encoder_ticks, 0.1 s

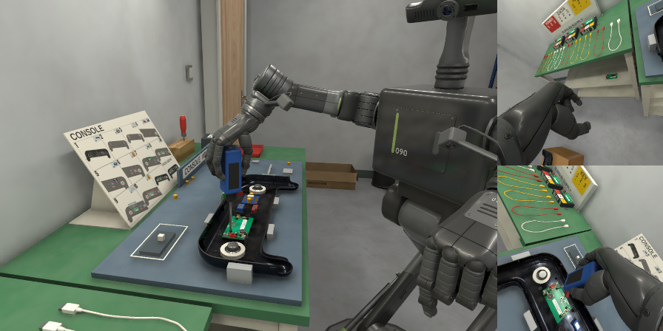R joints 104 37 -88 105 -115 84 -108, 529 -125 194, 0 -1 -100, 100 -7 0, 36, tips 13 20 124, 21 70 126, 4 72 125, -13 73 119, -28 68 109. L joints -20 113 26 127 76 -55 58, 422 312 167, 0 0 -100, -100 0 0, 24, tips 15 -20 125, 15 -74 126, 6 -44 74, -10 -40 66, -21 -39 59. Torso joints 273. Base. Camera 755 470 428, -39 -86 -32, -91 41 1
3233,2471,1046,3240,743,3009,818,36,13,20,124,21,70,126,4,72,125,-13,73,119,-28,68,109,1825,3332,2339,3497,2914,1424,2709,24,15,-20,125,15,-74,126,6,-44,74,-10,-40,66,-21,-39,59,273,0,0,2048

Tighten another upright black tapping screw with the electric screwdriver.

3227,2474,1041,3241,739,3006,820,21,16,60,109,20,49,119,4,62,122,-12,64,117,-27,68,109,1824,3334,2340,3496,2916,1424,2709,25,15,-19,125,15,-74,126,6,-44,75,-10,-40,65,-21,-39,59,273,0,0,2048
